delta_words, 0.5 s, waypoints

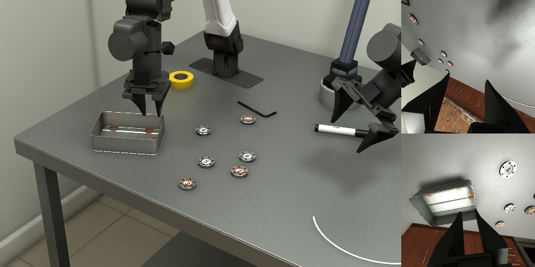R -105 697 1212, -2 98 -17, 99 0 -13, 28. L 279 673 1082, -64 77 -4, 54 40 -74, 75. Camera 771, 0 53 85, 100 0 0

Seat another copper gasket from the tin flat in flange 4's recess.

R left 11 down 10 away 24 tipaway 4 tipright 1 L right 0 tipaway 0
